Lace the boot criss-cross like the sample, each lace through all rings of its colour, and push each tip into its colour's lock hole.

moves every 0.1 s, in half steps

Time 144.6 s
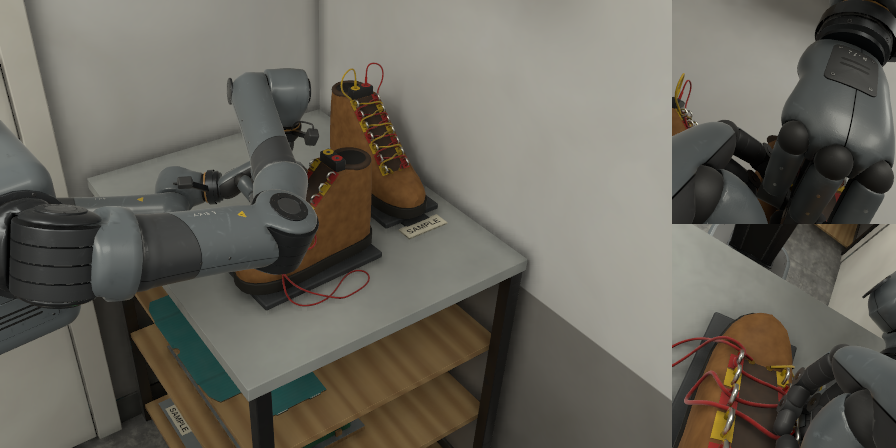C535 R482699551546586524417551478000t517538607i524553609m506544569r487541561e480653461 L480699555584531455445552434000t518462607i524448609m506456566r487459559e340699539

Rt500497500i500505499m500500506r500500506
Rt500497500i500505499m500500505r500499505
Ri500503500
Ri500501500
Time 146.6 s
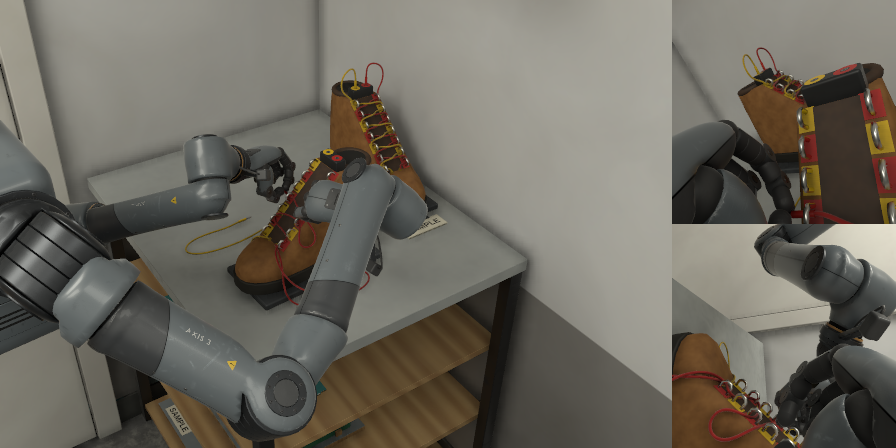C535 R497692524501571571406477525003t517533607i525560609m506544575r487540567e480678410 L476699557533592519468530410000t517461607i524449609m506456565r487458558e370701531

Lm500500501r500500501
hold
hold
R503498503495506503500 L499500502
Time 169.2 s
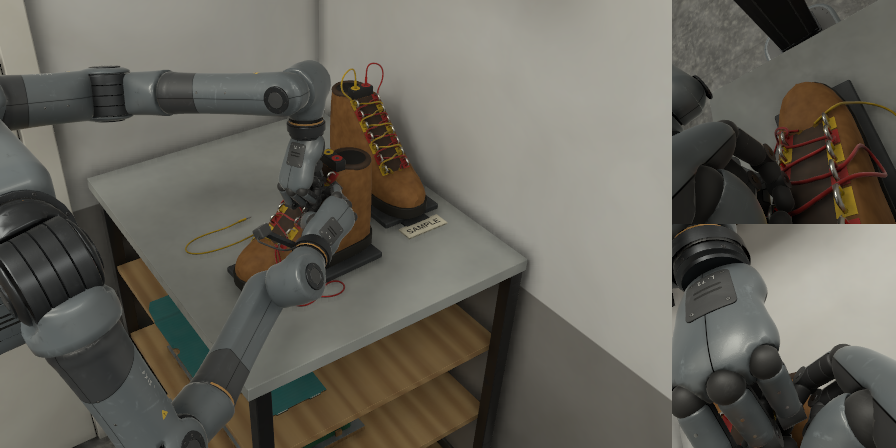C535 R493696543479533592578448536000t517536607i524553609m506544575r487540567e445704411 L491694545540586533548450573000t517462607i524448610m506455564r486457557e401652561

Rt501505498i500497497m500500497r500500497
Rt501506497i500495497
Rm500500497r500500497
Rt500504499m500500497r500500497
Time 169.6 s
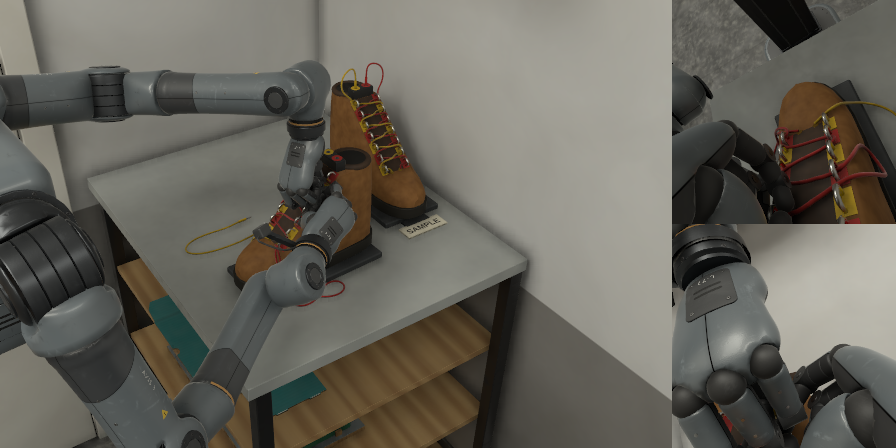C535 R493696543479533592578448536000t518538606i524553608m506544572r487540564e445704412 L491694545540586532548451573000t517462607i524448610m506455564r486457557e401652561

Rt500501500i500497499m500500497r500500497
Ri500498499m500500497r500500497
Rm500500497
Rr500501498
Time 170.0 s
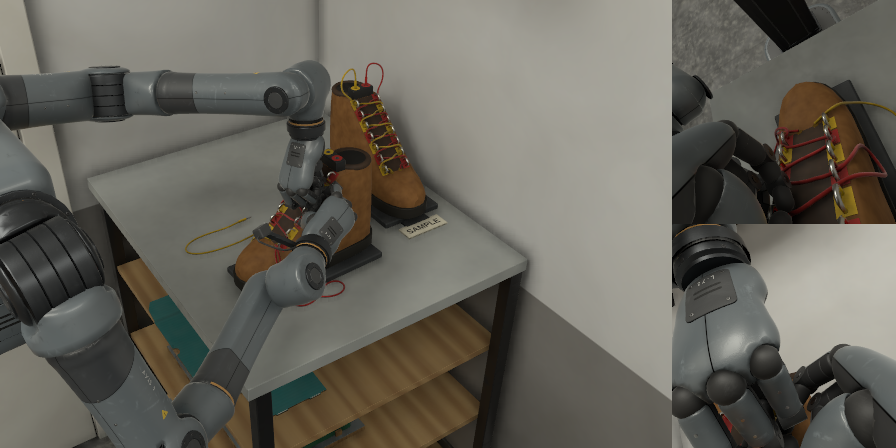C535 R493696543479533592578448536000t517538607i524553608m506544567r487540560e445704412 L491694545540586533548450573000t517462607i524448610m506455564r486457557e401652561

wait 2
Lm500500499
Lt501496498i500504497m500501502r500501502
Lt501500499i500498498m500501507r500502506
Lt501502500i501495499m500500508r500501507
Lt500503501i500495500m500500506r500501506
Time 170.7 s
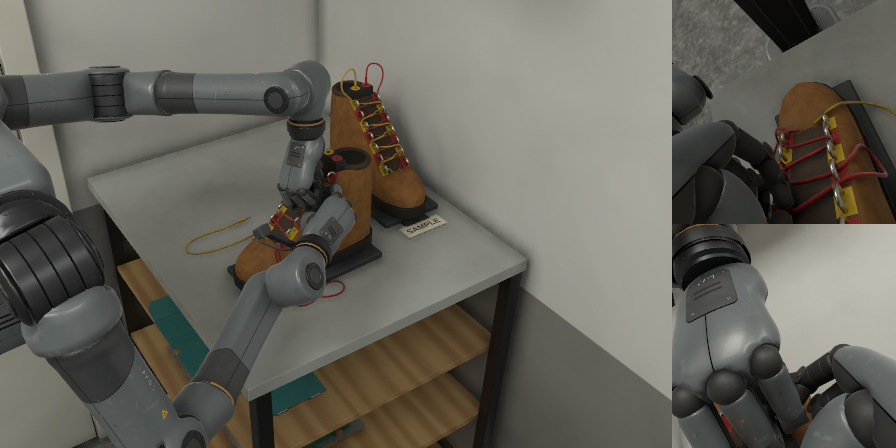C535 R493696543479533592578448536000t517538607i524553608m506544567r487541559e445704411 L491694545540586532548450573000t518463607i525446608m506456570r487459562e401652561

Li501496501m500500505r500501505
Ri500498499r500501500 Lr500501503
L496498501t500501500i500498500
Rt501502499 L492494502t500504500i500496500
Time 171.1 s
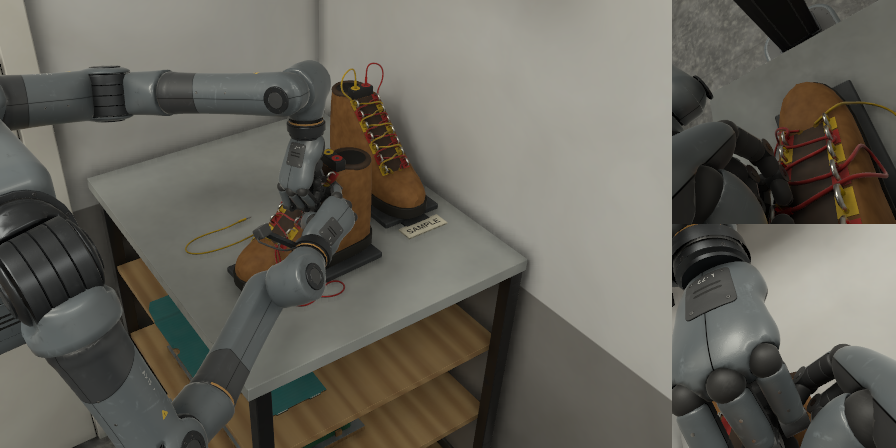C535 R493696543479533592578448536000t517538607i524552608m506544567r487542559e445704411 L491694545540586533548450572000t517465608i525442609m506456575r487460567e401652561

R500500498498502500500m500500499 L485488506i500497500
R500498498492508500500i500497499r500500499 L478484512496498499500t500502500i500499500
R499496496478520501500t501503499 L468482522484494494500
R499494496461532501500m500500499 L463484534472488488500
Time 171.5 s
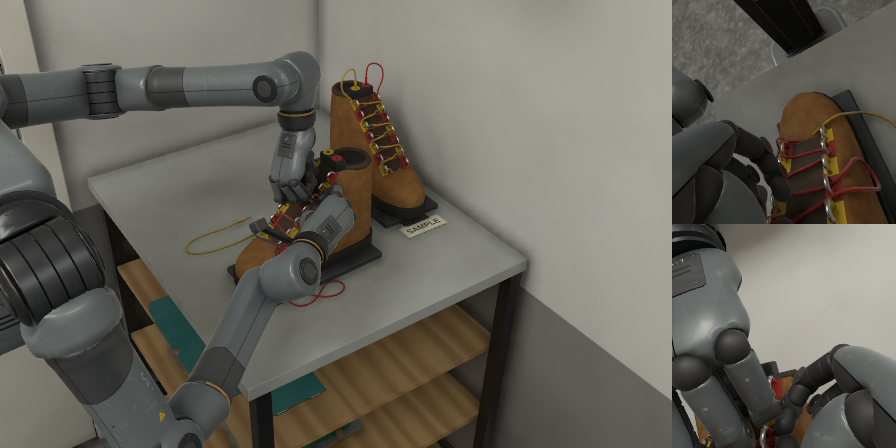C535 R494696542486540590581452534000t517538607i524552608m506544566r487542558e443704412 L486691547541587529545453576004t517468608i525439609m506456575r487460567e395653565

R498494499447544501500i500497498e494504534 L459488545456482482500
R498492499436552501500t501504499i500496498m500501498r500501499 L459490553443478477500
R498492499433556504500t501505498i500495497e532486589 L462494557436474474500
R498494500433554504500e569464598 L462496555436474474500
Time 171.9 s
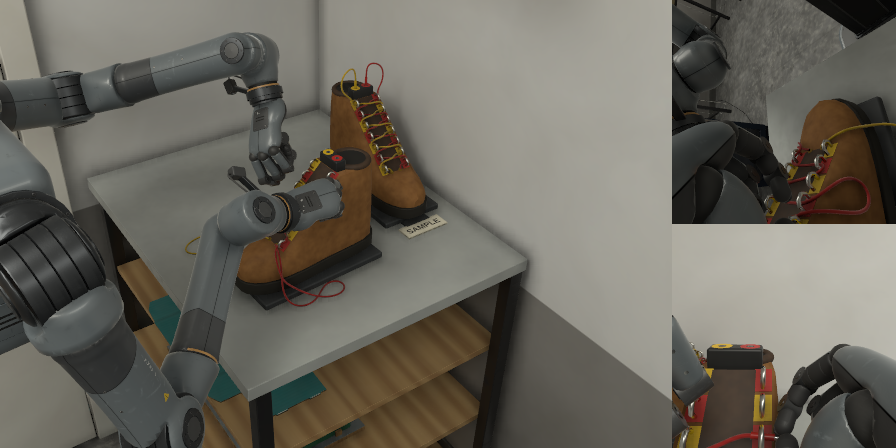C535 R494696541511571569590464523000t518538607i524552609m506545564r486543558e445704424 L479689556551586506528476593004t517468608i525440609m506456575r487460567e377661571

R500496500441548502500t501505498i500494496r500500499e583448597 L463496552438476474500
R501494498451540502500t501506498e572444585 L468498547445478476500
R501496498469524499500t501502500i500497499m500500501 L476500535459482483500
R500496500484510500500m500499502r500499502 L484500520472488488500
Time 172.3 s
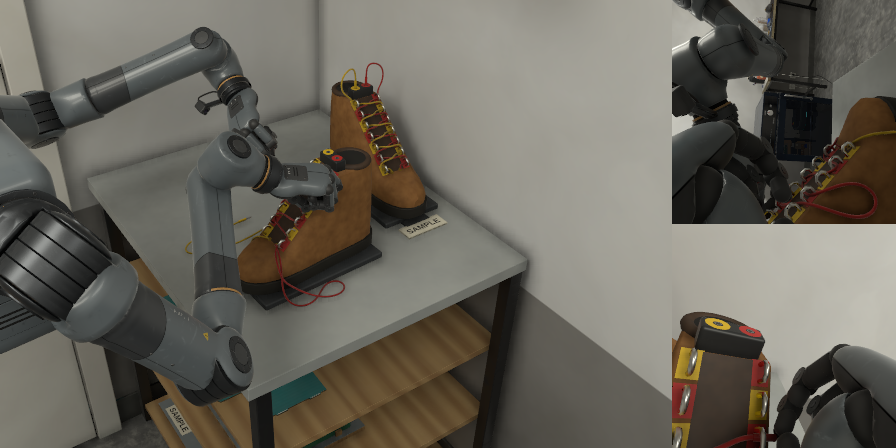C535 R495695540528592529595470503000t517539607i524552609m506545564r486543556e458694441 L471687567568570480509518598004t517468608i525440609m506456575r487460567e362670570

L493498506486496493500
R501498498498502500500i500497497 L498500500
Rt501501499i500498498m500500501r500500501
L500500500500500502500
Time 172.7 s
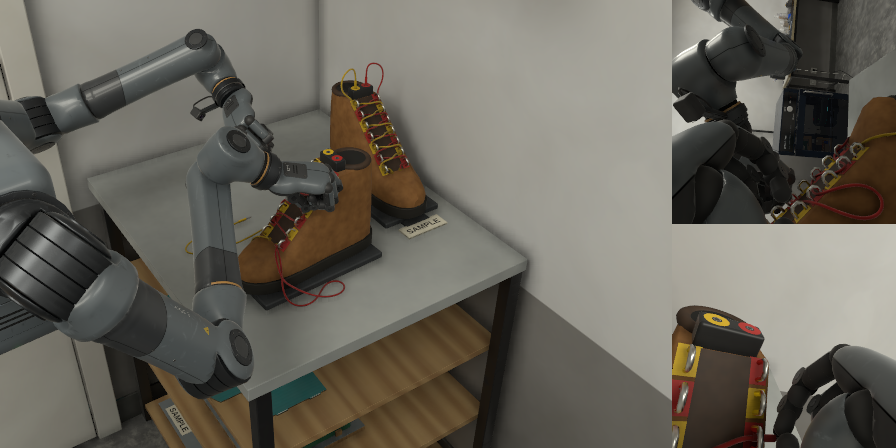C535 R495695539528593525595470502000t517539607i524552609m506544566r487542559e458694443 L470687568571567477508524597004t517468608i525440609m506456575r487460567e361672569

hold
hold
R500500500
L501500498499496502500
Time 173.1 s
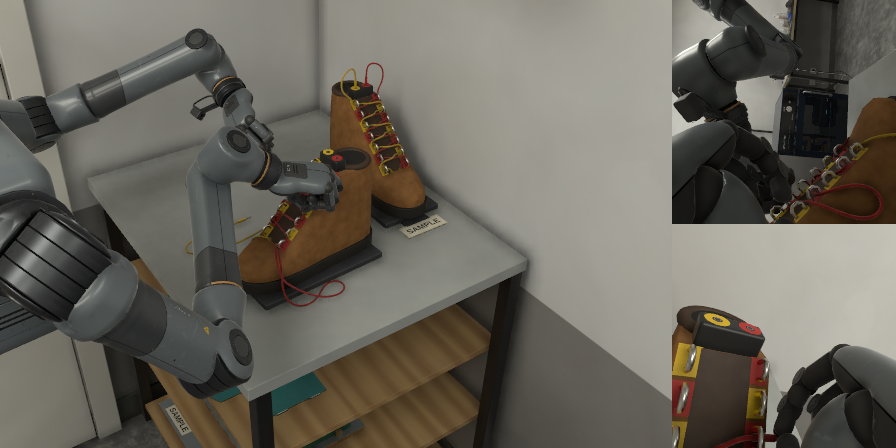C535 R495695539528593525595470502000t517539607i524551608m506544566r487542559e458694443 L470687568570567478507524597004t517468608i525440609m506456575r487460567e361672569

R503500497 L504502499496490509500
R508500490502498500500 L506504499493478520500e489490507
R514500482500498500500 L508504500489466531500
R526504471495496503500 L510504498487456538500
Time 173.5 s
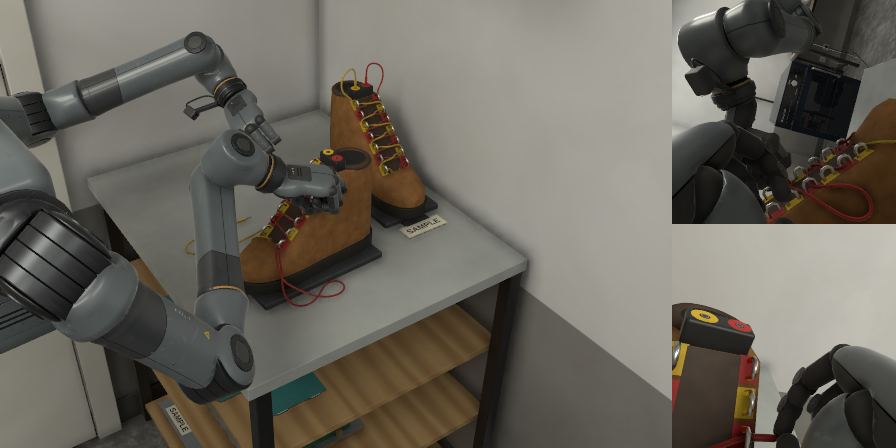C535 R497695537528593525595470504000t517539607i524551608m506544566r487542559e459694440 L471688568560578486483530594004t517468608i525440609m506456575r487460567e359670570

R540514461484490510500e522496470 L514506499483452541500
R554530452476482518500e530492462 L515508501483450539500
R566542443468472528500 L515508503483448539500
R567554438467462535500 L513508501484446537500
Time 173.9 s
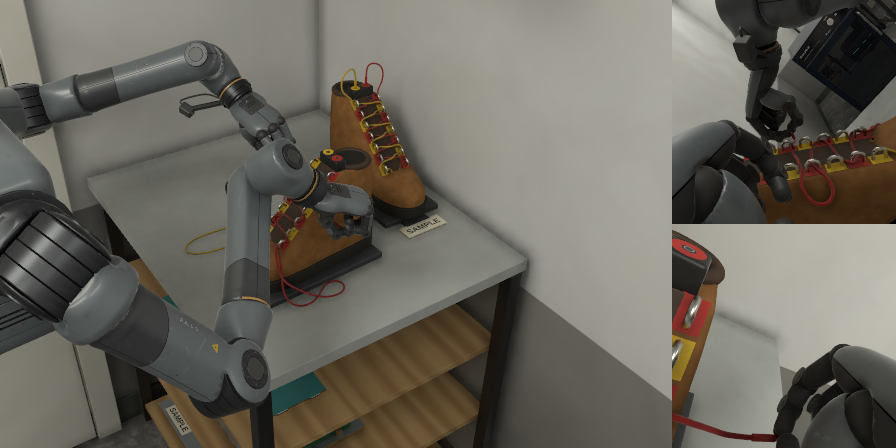C535 R509703525509599508596490524000t517539607i524551608m506544566r487542559e464693433 L474691569538592494440530574004t517468608i525440609m506456575r487460567e358667572

R564564441474456535500i500497498 L513508501486444534500
R558572443484452527500t501502500 L511508503485442530500
R553578446495452514500 L513508503486442526500
R541580455502456500500 L513510503487440524500
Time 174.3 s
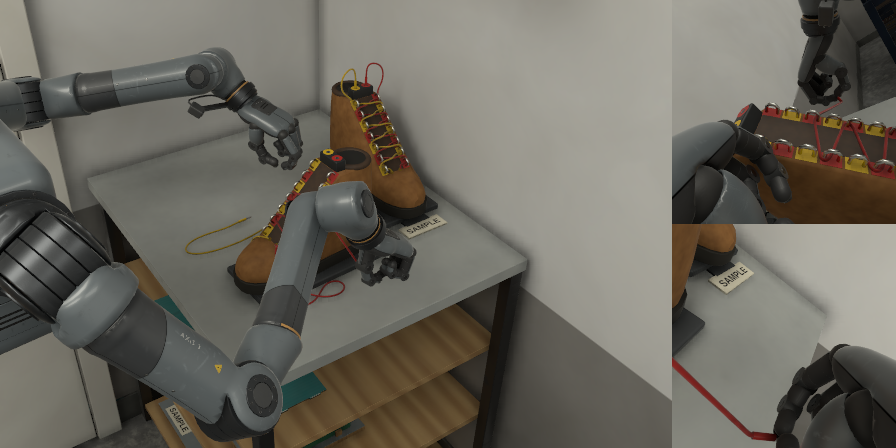C535 R521720512492600497582508557000t517539607i524552609m506544566r487542559e469691421 L476693570518598496409519538004t517468608i525440609m506456575r487460567e358663574

R523574470505464488500m500500501 L511512502488440517500
R501562494507476486500i500496497r500500501 L513512501490438509500
R475546525506488490500m500500501 L513512501492438502500
R462532540 L512514499494440491500
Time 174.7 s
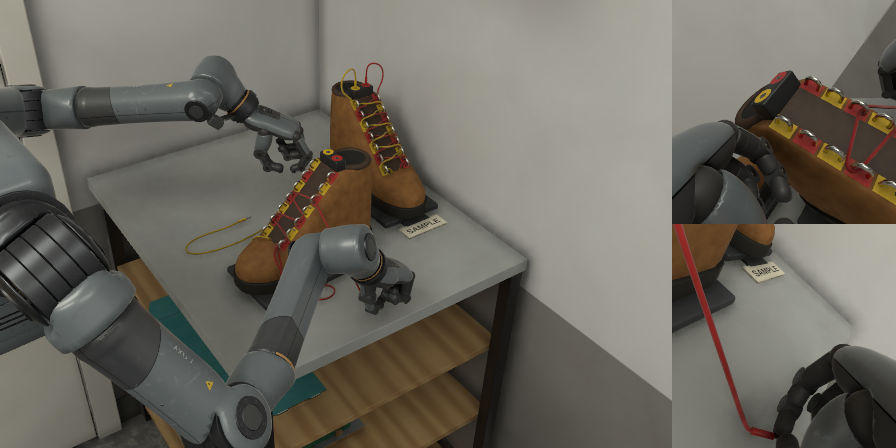C535 R520732513500600500572500569000t517539607i524552609m506544567r487542560e465693414 L479695570516599496402515492004t517468608i525440609m506456575r487460567e358666572

R462526540 L512514497493442481500
R472520529t500501500i500497498 L509510494492446469500
R483514516 L504508493494452458500
R492508508i500498499 L501506494492462449500
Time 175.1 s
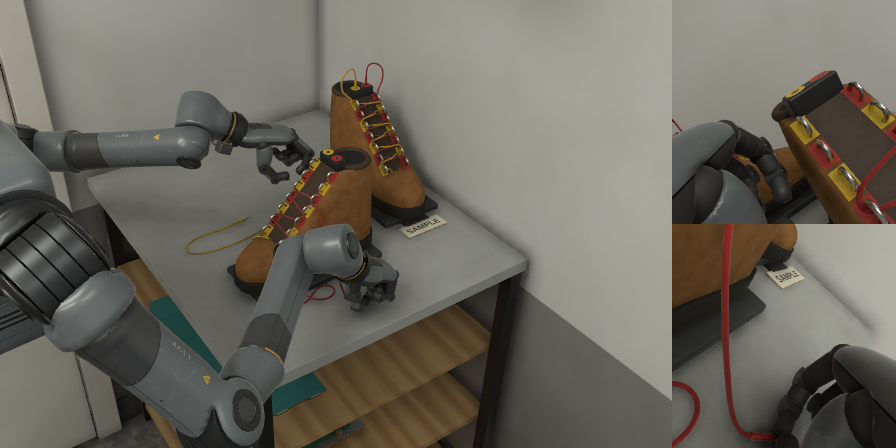C535 R515736519500600500573500569000t517539607i524552609m506544567r487542560e463695418 L481697569537593499416533458004t517468608i525440609m506456575r487460567e354682562

Rt501500500i500500499 L497504497490474441500
R500500500500498500500t500499500i500501500 L492502500485486438500
Rt500498500i500502500 L488502501481498439500
R494496501t500497500i500502500 L484500504476512444500
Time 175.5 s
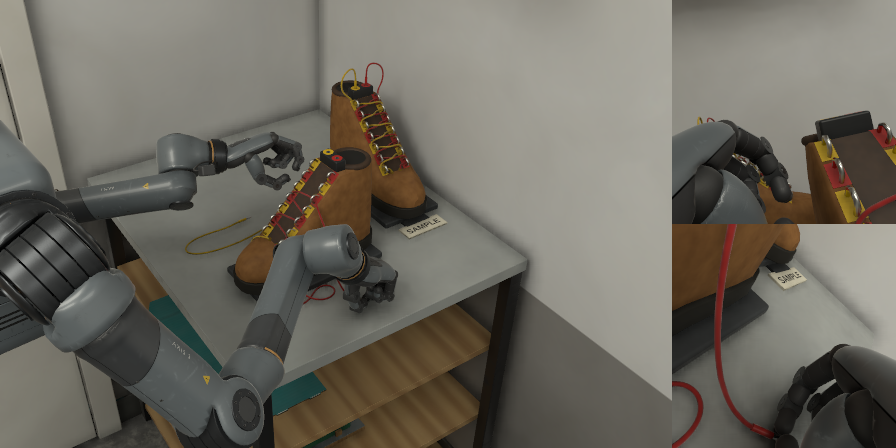C535 R515736519500600500572500569000t517537607i524553609m506544567r487542560e463695418 L481697568577563493445561443004t517468608i525440609m506456575r487460567e346699540

R484494504t500494500i501507500m500500502r500499502 L481498507471524449500
R475494506t500493500i501508500m500499505r500499504 L481494507466532461500
R471496507t500495500m500500505r500499505e495502497 L483490508461540476500
R477498506m500500504r500499504 L493492506467538490500
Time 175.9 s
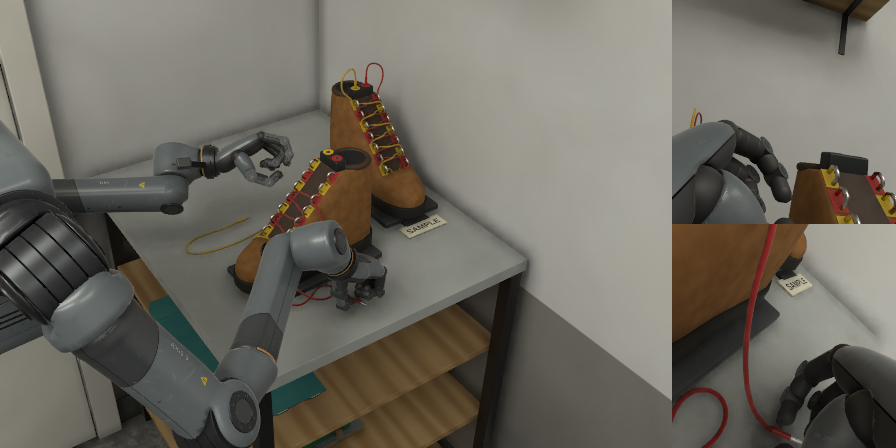C535 R510735520500600500572500569005t517531607i525561609m506544572r487541564e462696418 L477694568583537459445560442003t517468608i525440609m506456575r487460567e340694547

R488500503m500500503 L505500503477528497500
R496500499i500501500r500500502 L512504497486516501500
Rr500500501 L511504495
L507504496
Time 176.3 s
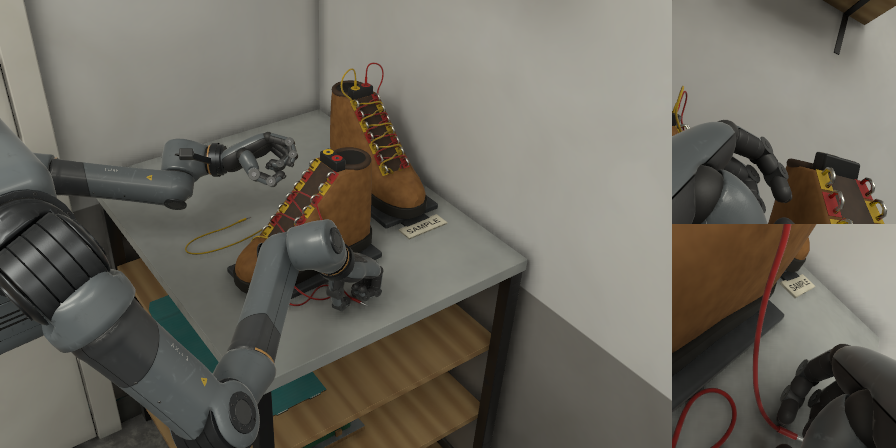C535 R509735520500600500572500569006t517530607i525562609m506544575r487540567e461696418 L479694567579533447439554442004t517468608i525440609m506456575r487460567e342686557

hold
hold
hold
hold
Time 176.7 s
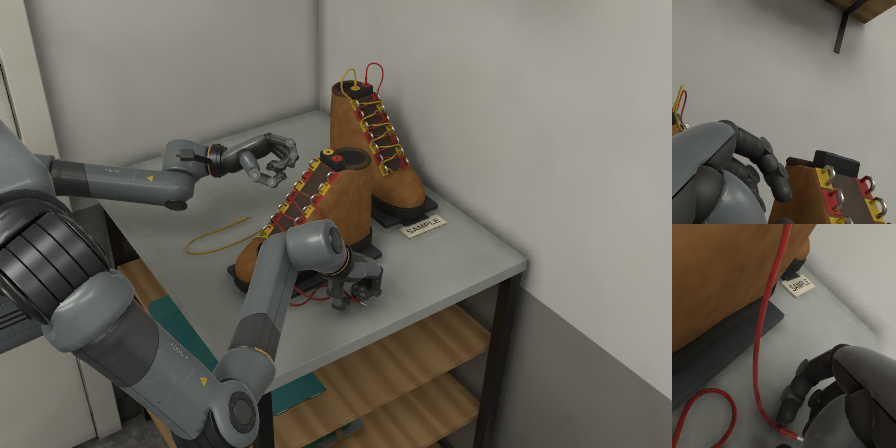C535 R509735520500600500572500569006t517530607i525562609m506544575r487540567e461696418 L480695567579533448439554442003t517468608i525440609m506456575r487460567e342686557

R500500502500508500500
R503500503500520500500
R505498503500528500500
R505498503500530500500
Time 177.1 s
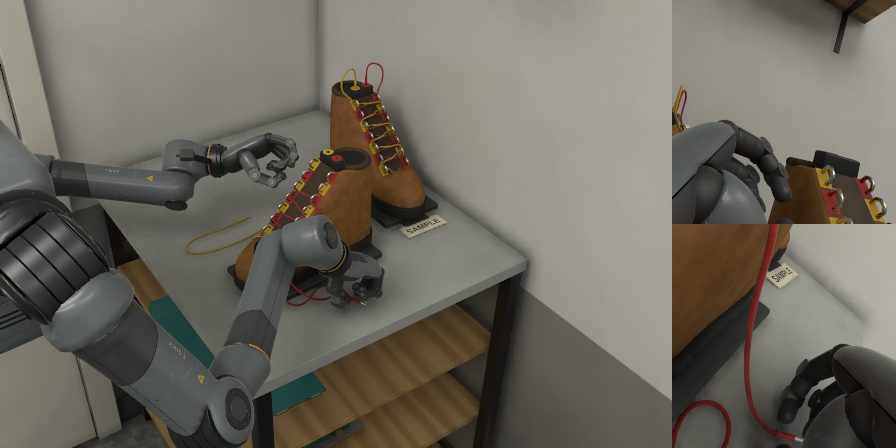C535 R509735521500600501582500557006t517530607i525562609m506544575r487540567e459697421 L480695567579533448439554442003t517468608i525440609m506456575r487460567e342686557

R505498505500530500500
R505500505498530500500
R503500503498524500500
hold
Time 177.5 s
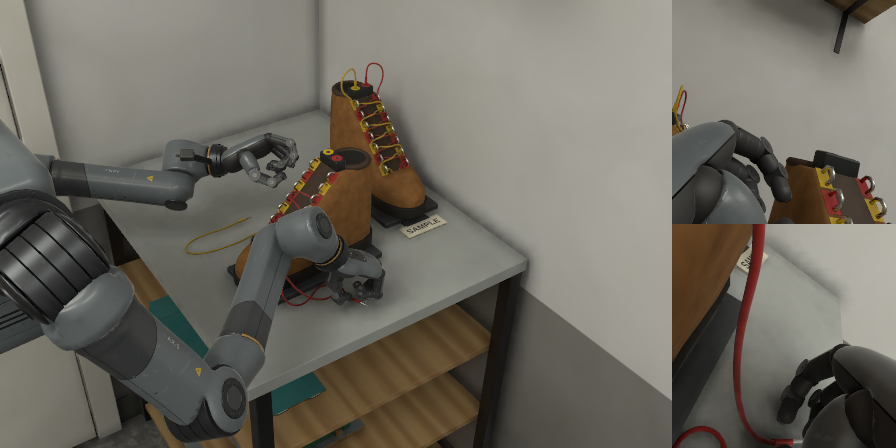C535 R510735522499600500591501540006t517530607i525562609m506544575r487540567e457698426 L480695567579533448439554442003t517468608i525440609m506456575r487460567e342686557

R500504500
R500510498
R500512498
hold
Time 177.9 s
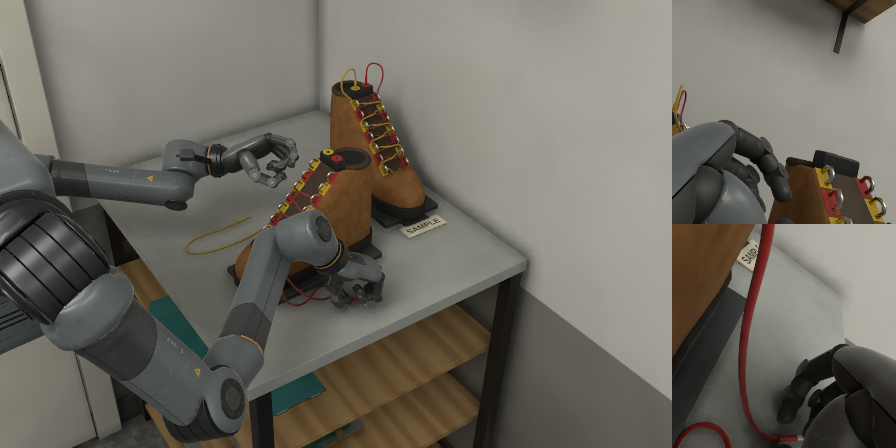C535 R510736522500600500591500540006t517530607i525562609m506544575r487540567e456698427 L480695567579533448439554442003t517468608i525440609m506456575r487460567e342686557

R500502500
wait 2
Rt500505500i500496500
hold
Ri500496500
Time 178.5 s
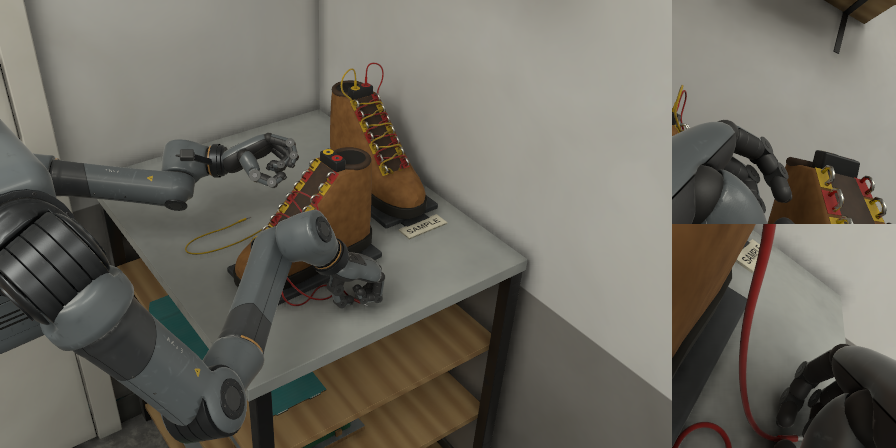C535 R510736522500600500591500541000t517534607i525559608m506544575r487540567e456698426 L480695567579533448439554442003t517468608i525440609m506456575r487460567e342686557

Rt500502500i500496500
Rt500502501i500496501
Ri500496501
Rt500503500i500495500
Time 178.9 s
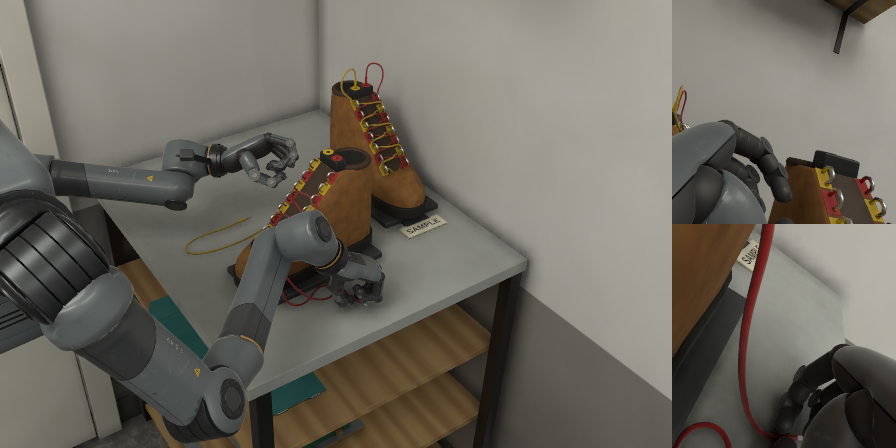C535 R510736522500600500591500541000t517536608i525554609m506544575r487540567e456698426 L480694567579533448439554442003t517468608i525440609m506456575r487460567e342686557

Rt500504500
Rt500504500i500497500
Rt501502499i500497499
Rt501504497i500494496m500500497r500500498
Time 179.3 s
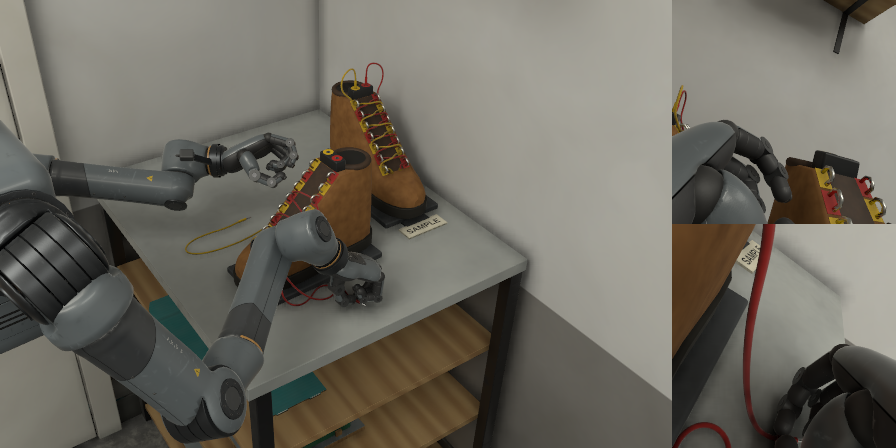C535 R510736522500600500591500541000t517538608i524552610m506544574r487540567e456698426 L480694567579533448439554442003t517468608i525440609m506456575r487460567e342686557

Rt501507496i499492495r500500497
Rm500500497r500500497
Rt501505498i499494497m500500497r500500497
Rt501504499i499495498m500500497r500500497
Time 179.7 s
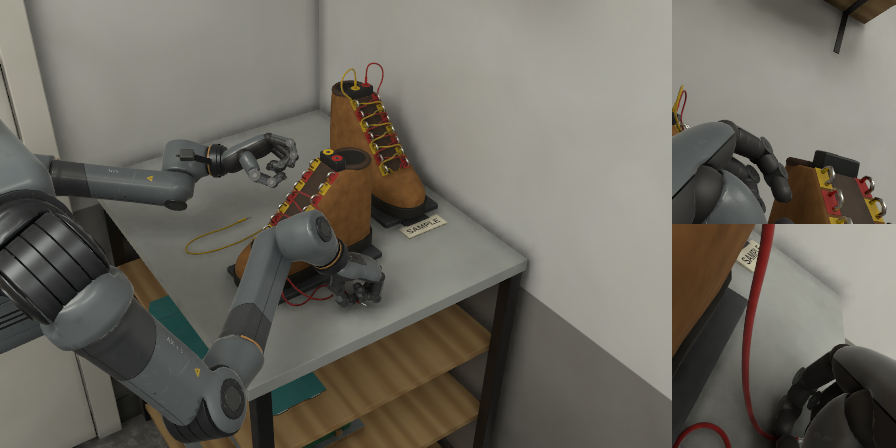C535 R510736522500600500591500541000t517538607i524552609m506544571r487540563e456698426 L480694567579533448439554442003t517468608i525440609m506456575r487460567e342686557

Rm500500497
hold
R500496500
R500490500500498500500
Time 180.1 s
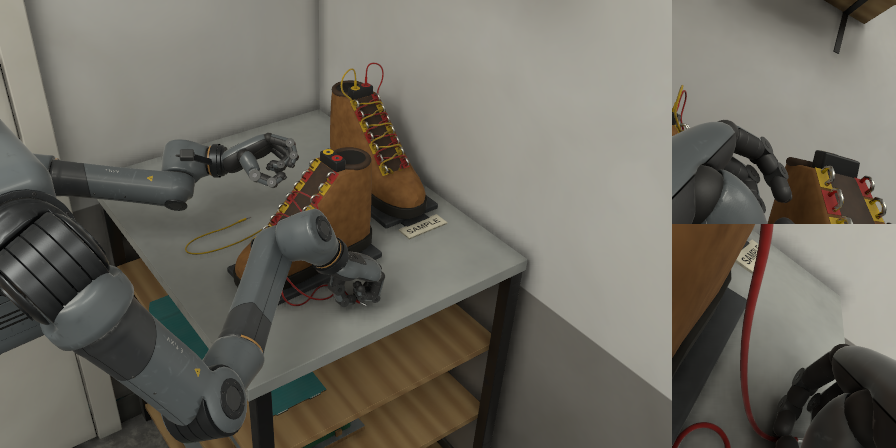C535 R510736522499600500591501541000t517538608i524552610m506544568r487540561e457698427 L480695567579533448439554442003t517468608i525440609m506456575r487460567e342686557

R500476502501488496500
R501458504500474492500
R501444504498458490500
R501440504495444487500
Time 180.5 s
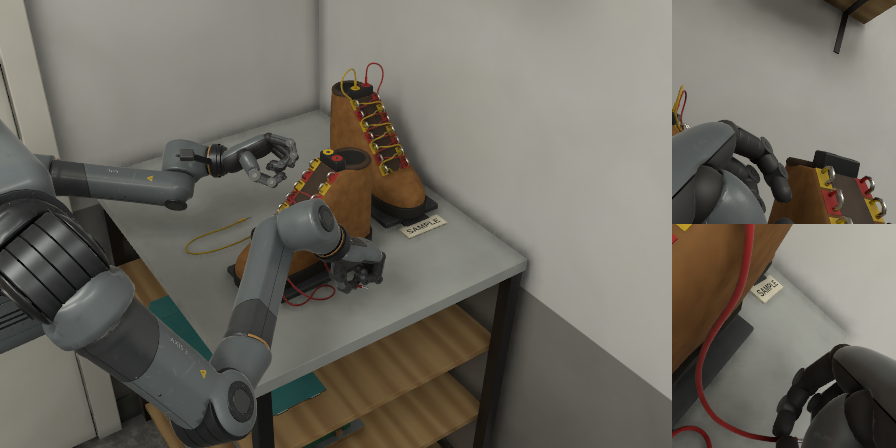C535 R511726522506600499579496562000t517538608i524552610m506544568r487540561e460697423 L480694567579533448439554442003t517468608i525440609m506456575r487460567e342686557

R501444506490436484500
R499450506486436485500
R497456505484436485500
R497460505484436485500
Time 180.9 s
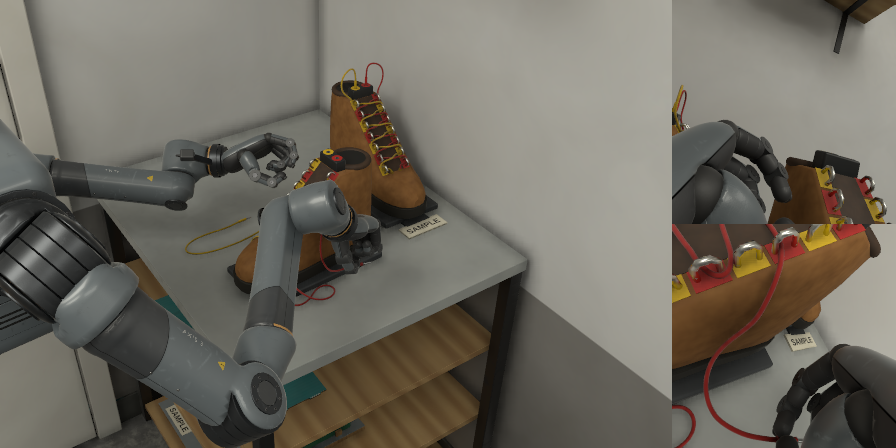C535 R511716524520598495539497592000t517538608i524552610m506544568r487540561e470689418 L480695567579533448439554442003t517468608i525440609m506456575r487460567e342686557

R495462505482438486500
R495464503480438486500
R495468503478436487500
R493468504478436487500
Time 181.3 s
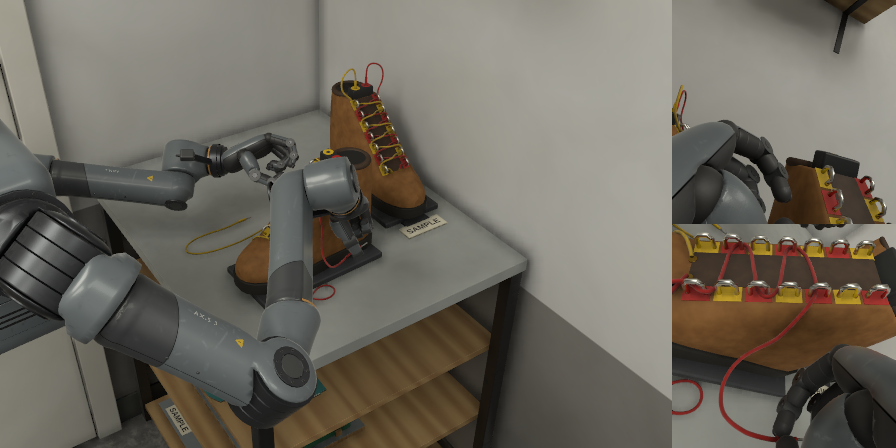C535 R510708524534594492492511599000t517538608i524552610m506544568r487540561e480679418 L480694567579533448439554442003t517468608i525440609m506456575r487460567e342686557

R493468504479438489500
R491468504477438489500
R491468504477438489500
R487468505477438491500
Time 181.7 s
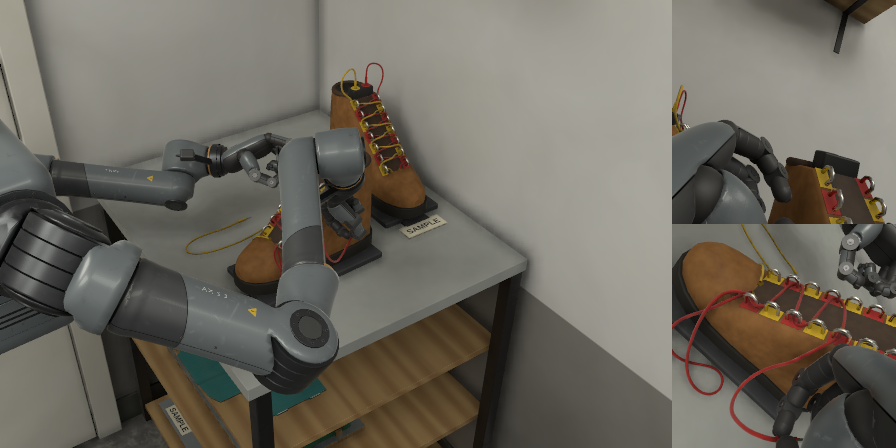C535 R508701525545589495450530582000t517538608i524552610m506544568r487540561e486669423 L480695567579533448439554442003t517468608i525440609m506456575r487460567e342686557

R485466508477438491500
R482466511477436491500
R477468514478436493500
R471468517478436495500
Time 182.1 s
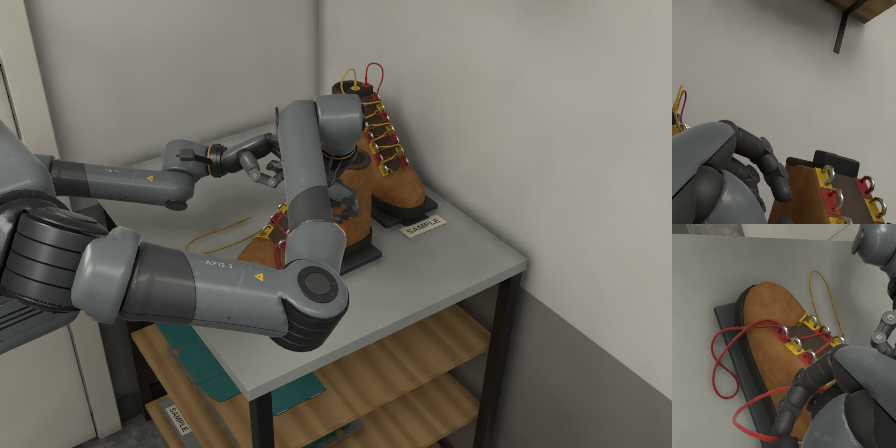C535 R505694528551586503424543549000t517538608i524552610m506544568r487540561e490660432 L480695567579533448439554442003t517468608i525440609m506456575r487460567e342686557

R466472521479436497500
R457478527479436499500
R452486532484442500500
R452492539488452503500
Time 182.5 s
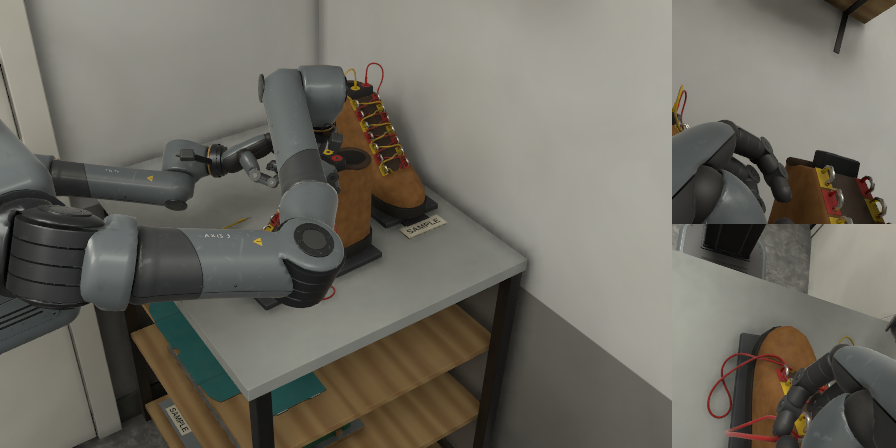C535 R494689535548587515413549497000t517538608i524552610m506544568r487540561e489653444 L480695567579533448439554442003t517468608i525440609m506456575r487460567e342686557

R459500545492468502500
R469506549496484501500
R477508549
R486506543
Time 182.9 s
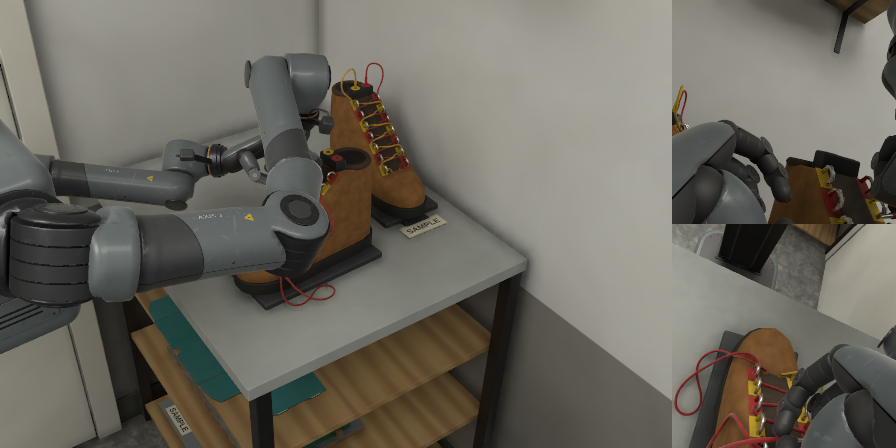C535 R488690546545588517413547486000t517538608i524552610m506544568r487540561e484651456 L480695567579533448439554442003t517468608i525440609m506456575r487460567e342686557

R495502530
R504500517
R506498509
hold
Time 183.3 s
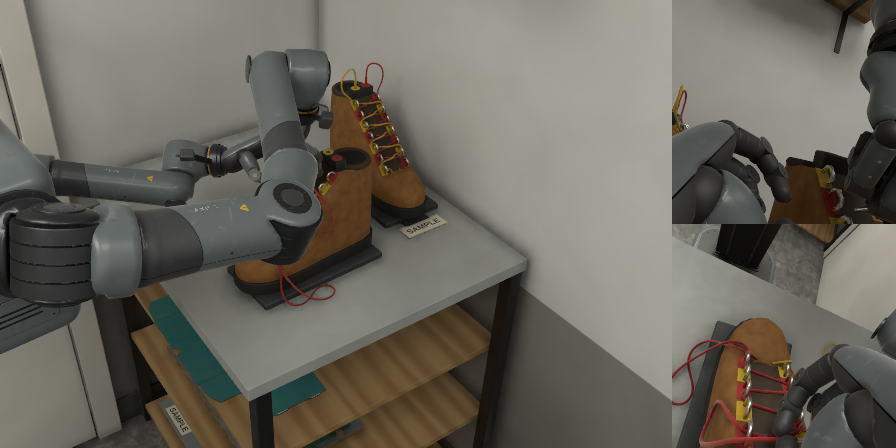C535 R488690549545588518413547486000t517538608i524552610m506544568r487540561e482649461 L480695567579533448439554442003t517468608i525440609m506456575r487460567e342686557

hold
hold
R502502500
R504504501502500501500
R504506501503500503500
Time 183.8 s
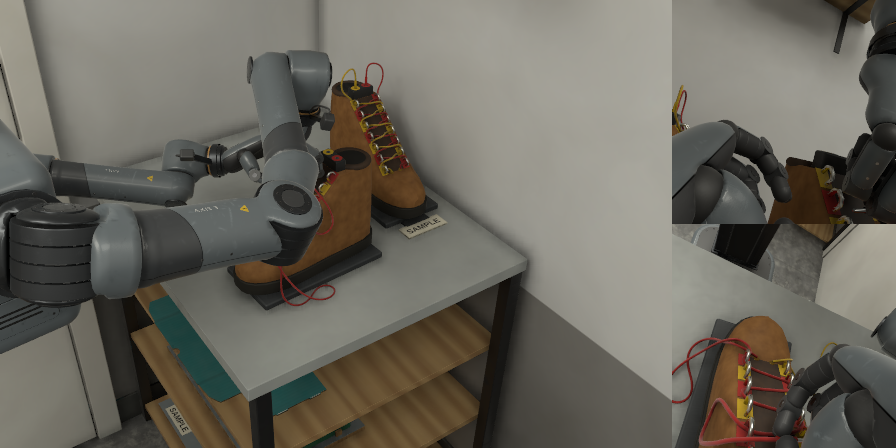C535 R488691549545588518413547487000t517538608i524552610m506544568r487540561e482650461 L480695567579533448439554442003t517468608i525440609m506456575r487460567e342686557

R504506501503500503500 L500500498498500500500
R504502501503498503500
R507498502 L500500500
R507494504 L500500500499500502500
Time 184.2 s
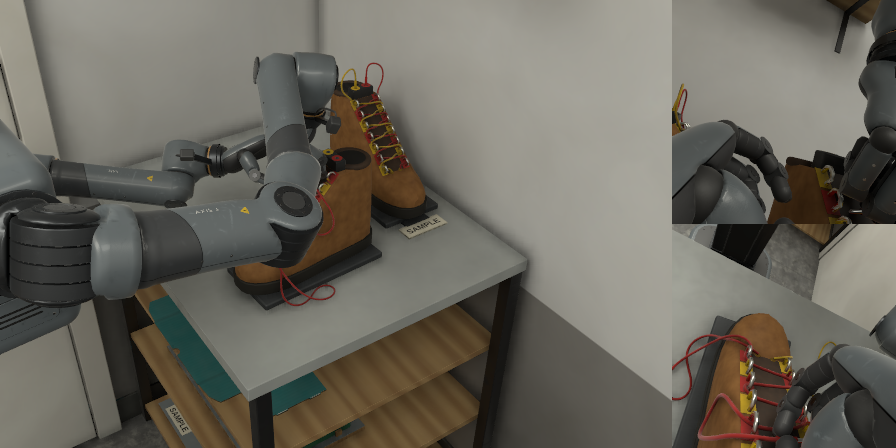C535 R490691550542588520412545487000t517538608i524552610m506544568r487540561e482650460 L480695567578533447439553442003t517468608i525440609m506456575r487460567e342686557

R505492505
R505494505
R505494505
R507496504 L500500500498500500500
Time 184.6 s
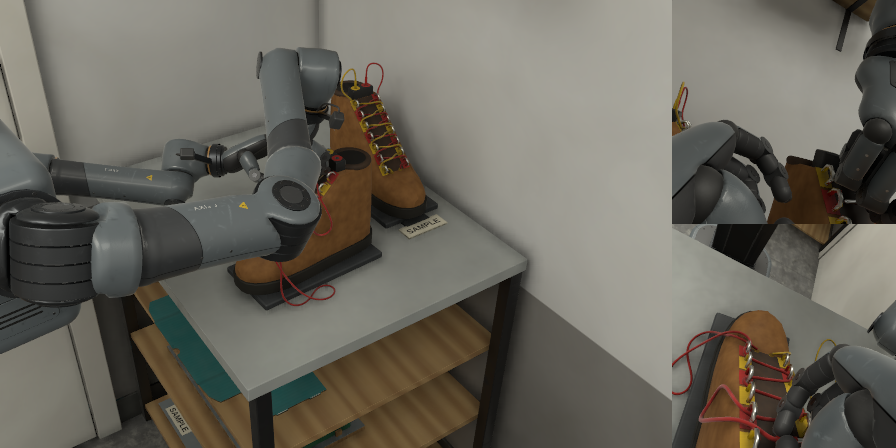C535 R491690551542588520412545487000t517538608i524552610m506544568r487540561e481649462 L480695567578533447438553442003t517468608i525440609m506456575r487460567e342686557

R507500504
hold
R500500502
R497500503 L500498500498500500500
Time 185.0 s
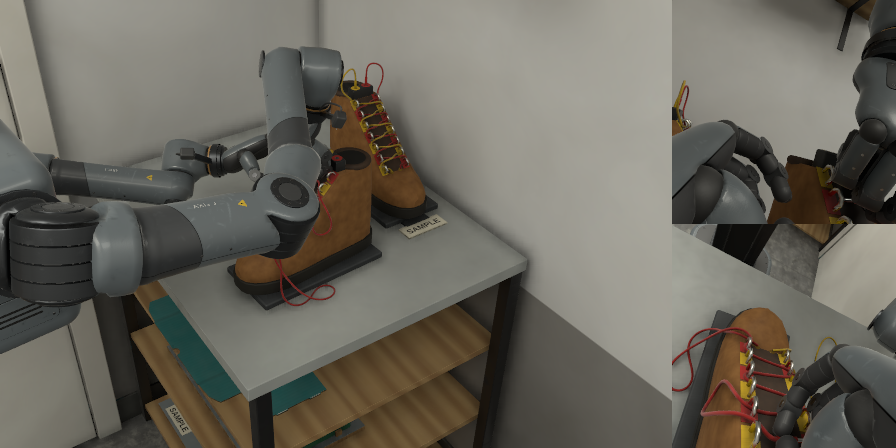C535 R492690552543588520412545487000t517538608i524552610m506544568r487540561e481648463 L480695567578533447438552441003t517468608i525440609m506456575r487460567e342686557

R495500505
R494500508
R494502508
R494502508 L500500500498500500500
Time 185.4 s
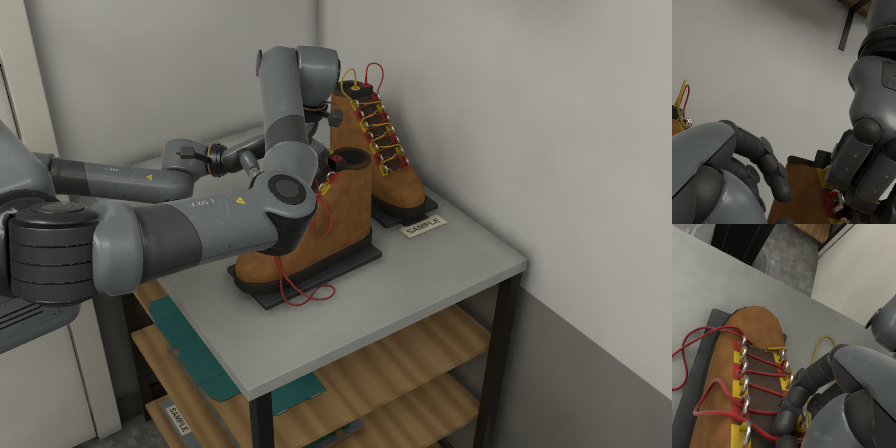C535 R490690553543588520412545487000t517538608i524552610m506544568r487540561e480648464 L480694567578532446438551441003t517468608i525440609m506456575r487460567e342686557

R494500508
R494500508
R494500508
R494500508 L500500500498500500500
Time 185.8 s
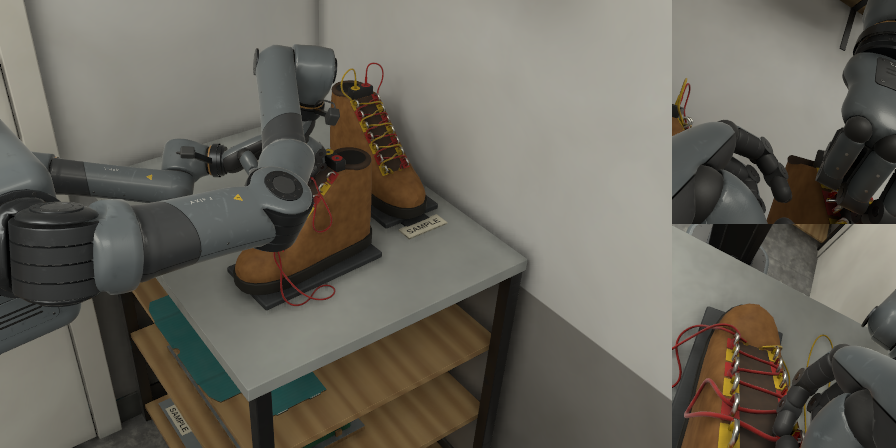C535 R489690555543588520412545487000t517538608i524552610m506544568r487540561e479648466 L480695567578532446438551440003t517468608i525440609m506456575r487460567e342686557

R494500508
hold
R499500502
hold
hold
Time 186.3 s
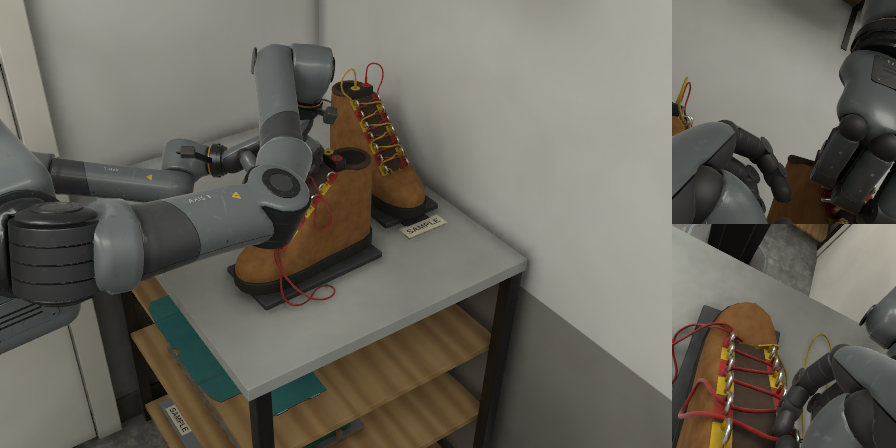C535 R488690556543588520412546487000t517538608i524551610m506544568r487540561e478647467 L480695567578532446438550440003t517468608i525440609m506456575r487460567e342686557

L500500500
L512492489498498500500
L533480467498496499500
L538478462498496499500
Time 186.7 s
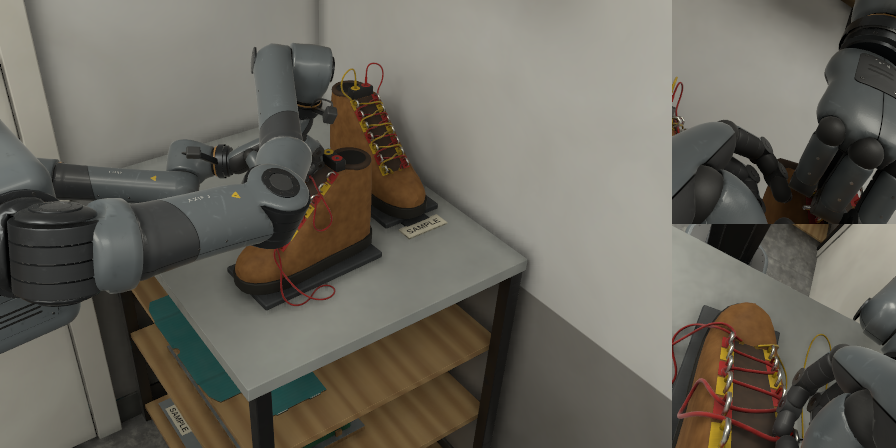C535 R488690556543588520412546486000t517538608i524551610m506544568r487540561e478647467 L483693564579531447439550438003t517468608i525440609m506456575r487460567e344688555

L526488473
L512496489
L505498495
hold
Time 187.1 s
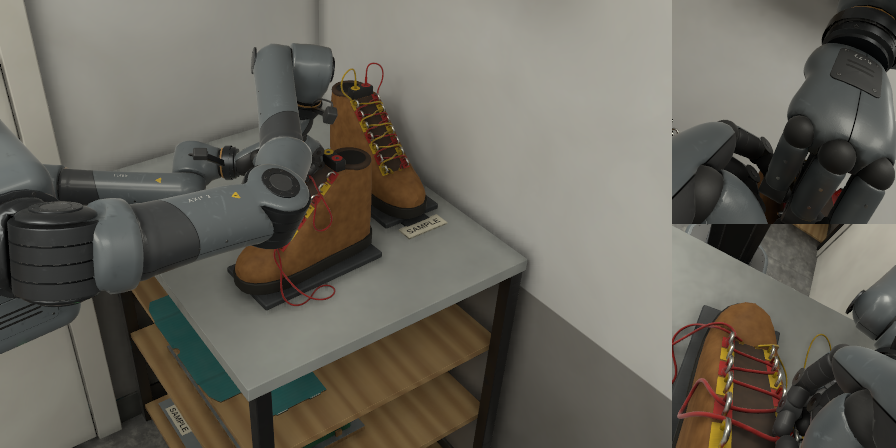C535 R488690556543588520412546487000t517538608i524551610m506544568r487540561e478647467 L487691560579530447439549438003t517468608i525440609m506456575r487460567e347691553

hold
Lt500497500i500503500
Lt500495500i500505500
Lt500495500i500505500
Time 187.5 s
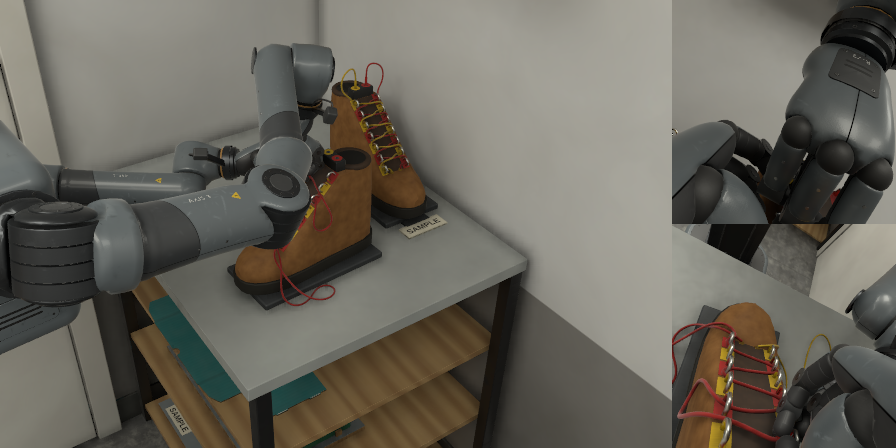C535 R488690556543588520412546487000t517538608i524551610m506544568r487540561e478647467 L487691559579530447439549438000t518465608i525443609m506456575r487460567e347691553

Li499505500
Lt499497500i499505500
Lt499501499i500501499
Lt500499499i500501498m500500498r500500499
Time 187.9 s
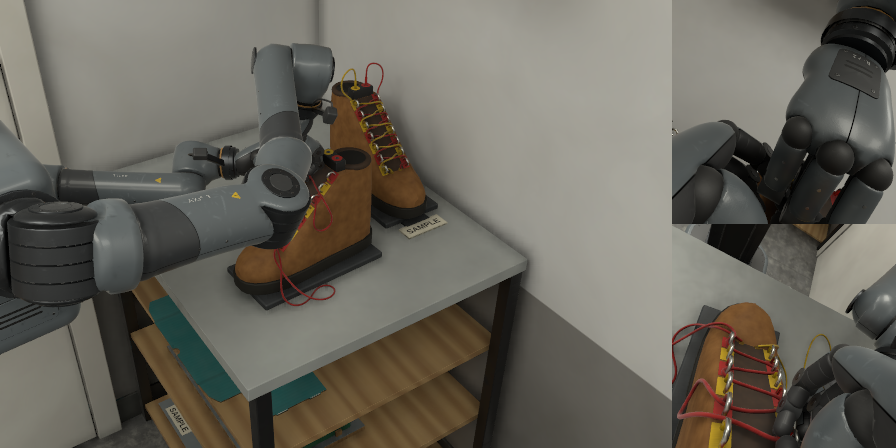C535 R488690556543588520412545487000t517538608i524551610m506544568r487540561e478647467 L487691560579530447439549437000t517463607i524447609m506456575r487460567e347691553

L502502500t501497498i500503497m500500497r500500497
Rt502506497i500494496r500501499 Lt501498499m500500497
Rm500501499r500501498 Lt500499500i500502500m500500497r500500497
Rt502507497i500493495m500501498 Lm500500497r500500497
